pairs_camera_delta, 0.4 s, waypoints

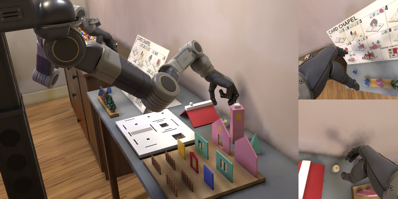R 280 9 1315, 8 92 38, 99 -4 -12, 40, tips 15 20 124, 24 74 125, 6 75 125, -10 40 66, -21 39 59. L -206 -220 1641, 9 92 38, -70 33 -63, 96, tips 15 12 123, 21 -106 124, 4 -106 125, -13 -107 122, -28 -104 102. Base. Camera 635, -9 -92 -39

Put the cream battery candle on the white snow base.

R: position x=+8 y=+52 z=+27 rotation rx=+0.4 ry=+0.5 rz=-0.1 grip=+3 thumb thumb_x=+0 thumb_y=-2 thumb_z=+0 index index_x=+0 index_y=+2 index_z=+0 middle middle_x=+0 middle_y=+3 middle_z=+0 ring ring_x=+0 ring_y=+0 ring_z=+1 little little_x=+0 little_y=+0 little_z=+1 | L: position x=-1 y=-1 z=+1 rotation rx=+0.1 ry=-0.2 rz=+0.2 | base forward=+0 left=+0 turn_left=+0.0
